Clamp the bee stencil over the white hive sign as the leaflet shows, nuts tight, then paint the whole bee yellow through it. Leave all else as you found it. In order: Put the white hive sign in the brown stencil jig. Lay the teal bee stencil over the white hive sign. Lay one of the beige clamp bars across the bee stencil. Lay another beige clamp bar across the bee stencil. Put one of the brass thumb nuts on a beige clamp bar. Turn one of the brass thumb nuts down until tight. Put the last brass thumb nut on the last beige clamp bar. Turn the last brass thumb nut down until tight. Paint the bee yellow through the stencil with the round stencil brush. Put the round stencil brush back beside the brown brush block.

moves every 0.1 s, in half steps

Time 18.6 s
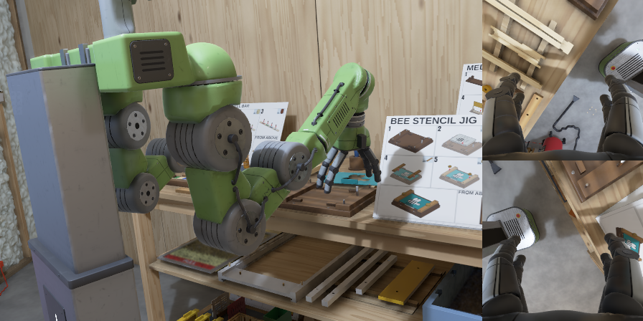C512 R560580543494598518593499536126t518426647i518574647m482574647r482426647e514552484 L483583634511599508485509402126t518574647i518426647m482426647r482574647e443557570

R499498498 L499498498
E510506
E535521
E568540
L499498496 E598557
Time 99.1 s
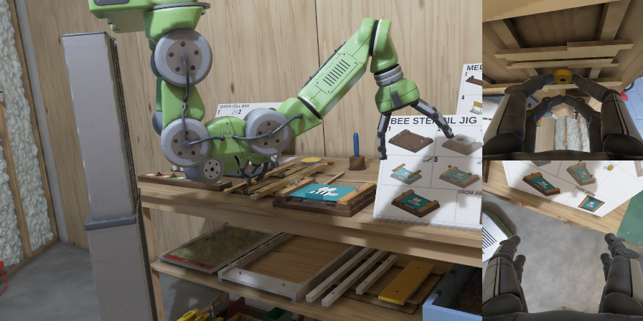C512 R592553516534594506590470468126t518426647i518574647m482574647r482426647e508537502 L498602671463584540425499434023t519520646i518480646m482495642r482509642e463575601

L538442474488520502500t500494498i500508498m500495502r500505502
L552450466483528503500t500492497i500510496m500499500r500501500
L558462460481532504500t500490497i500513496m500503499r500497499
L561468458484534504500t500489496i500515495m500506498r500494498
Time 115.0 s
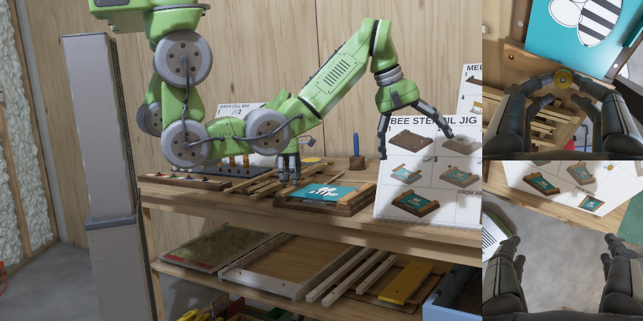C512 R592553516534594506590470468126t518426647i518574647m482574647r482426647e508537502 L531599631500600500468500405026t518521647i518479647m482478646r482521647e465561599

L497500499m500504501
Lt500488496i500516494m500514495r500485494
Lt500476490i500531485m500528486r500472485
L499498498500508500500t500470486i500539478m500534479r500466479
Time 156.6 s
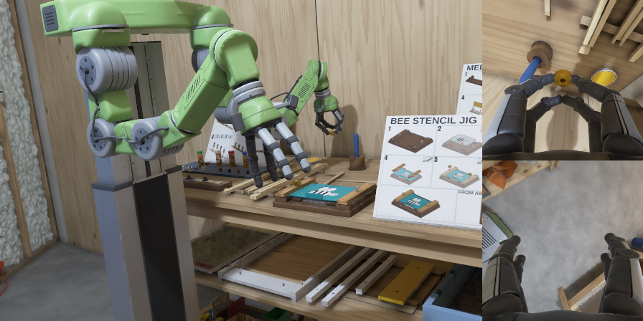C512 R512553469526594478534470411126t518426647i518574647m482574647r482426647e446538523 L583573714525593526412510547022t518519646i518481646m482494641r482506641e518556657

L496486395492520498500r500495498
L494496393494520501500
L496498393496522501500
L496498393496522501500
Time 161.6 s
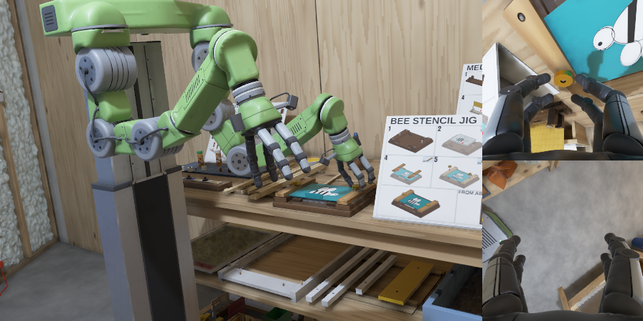C512 R512553469526594478534470411126t518426647i518574647m482574647r482426647e446538523 L580597596536592513467500594037t519527647i518473647m482476646r482523646e495574617

L498498502498496500500m500496501r500504501
L497500507487468504500
L498502512474438507500m500498500r500502500
L497502514467422510500
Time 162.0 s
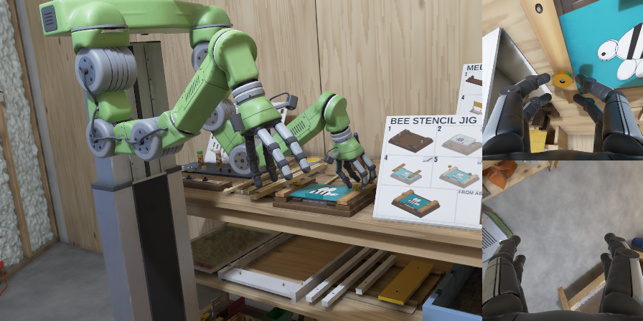C512 R512553469526594478534470411126t518426647i518574647m482574647r482426647e446538523 L579597597530595512441509580037t519527647i518473647m482474646r482526646e497574617

L493502513467418512500
L492500511471416513500
L490502508475416513500
L491502506479416516500
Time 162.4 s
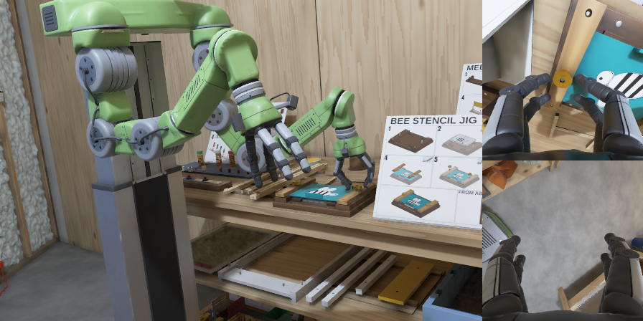C512 R512553469526594478534470411126t518426647i518574647m482574647r482426647e446538523 L577598599515599505406513530037t519527647i518473647m482473646r482527646e502572617

L489502504482416517500
L489500502484416517500
L487500502488420518500
L490500500493448513500
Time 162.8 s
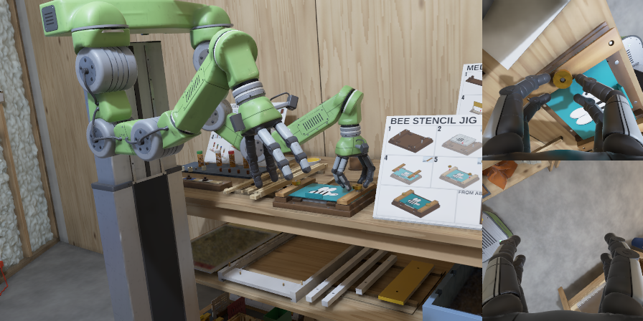C512 R512553469526594478534470411126t518426647i518574647m482574647r482426647e446538523 L575598599500600500404500472037t519527647i518473647m482473646r482527646e505565617

hold
hold
hold
L500496502500500498500
Lt500496500i500503500m500502500r500498500
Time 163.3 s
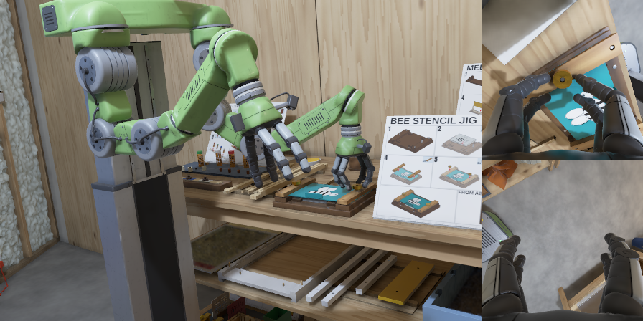C512 R512553469526594478534470411126t518426647i518574647m482574647r482426647e446538523 L575598599500600500405500469037t519527647i518473647m482473646r482527646e506564617

L500498502498500498500t500494500i500505500m500504500r500496500
Li500505500
Lt500495500i500505500m500504500r500496500
Lt500499500i500505500m500504501r500496501
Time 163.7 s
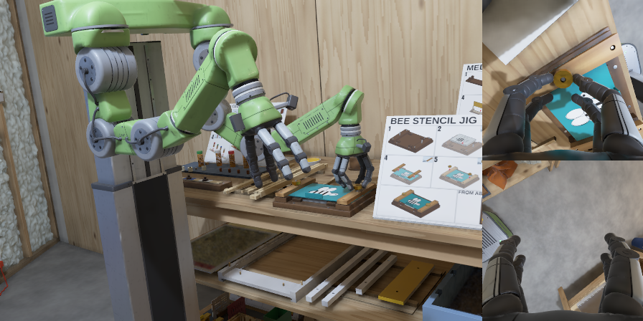C512 R512553469526594478534470411126t518426647i518574647m482574647r482426647e446538523 L575598599501600499405500469026t519521647i518479647m482477646r482523646e505564618

Lm500504500r500496500
Lt500498499i500501500m500502500r500499500
Lt500486495i500516494m500515494r500485494
Lt500476490i500530486m500528487r500472487
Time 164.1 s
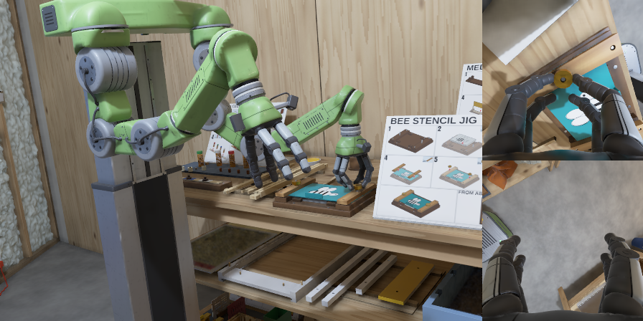C512 R512553469526594478534470411126t518426647i518574647m482574647r482426647e446538523 L575598599501600499405500469023t519520647i518481646m482486644r482514644e505564618

Lt500473487i500535481m500531483r500469483
Re502502498 L500496502500508500500t500477489i500531484m500517491r500483491e500490500
L506496501500546500500t499481493i500525489m500508497r500492497
L512498502500586500500t499485494i500521491m500504499r500496499
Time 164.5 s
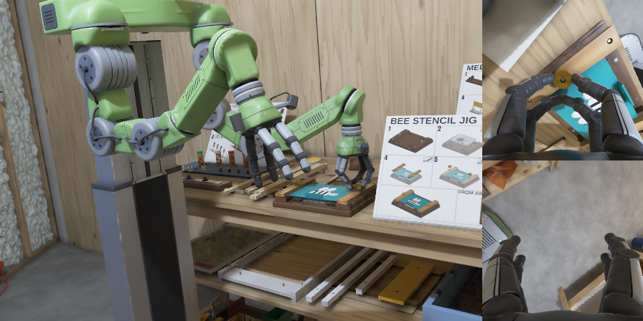C512 R512553469526594478534470411126t518426647i518574647m482574647r482426647e446538523 L576598599500600500401500490022t519519646i518481646m482494641r482506641e506562618

L514498501500608498500t500487495i500518493m500501500r500499500
L515498497500612498500t500488496i500515495m500499501r500501501
L514498492500612500500t500490496i500513495m500497501r500503501
L512498490500612500500t500491497i500511496m500496501r500504501
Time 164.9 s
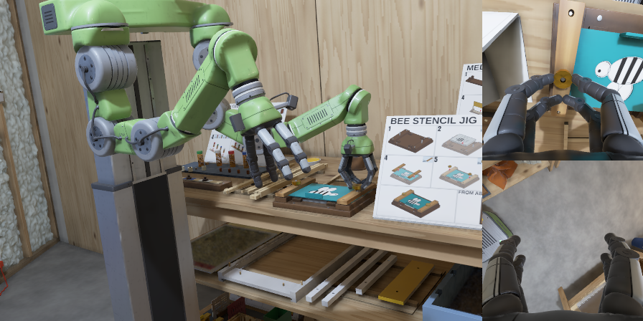C512 R512553469526594478534470411126t518426647i518574647m482574647r482426647e446538523 L579598598500600500423500564023t519520647i518481646m482492642r482508642e508559617

L511498488498614500500t500492498i500510497m500495502r500505502
L507498487498614500500t500492497m500497501r500503501
L503498484500612498500t500489496i500514495m500501499r500498499
L501498484500612498500m500503499r500497499
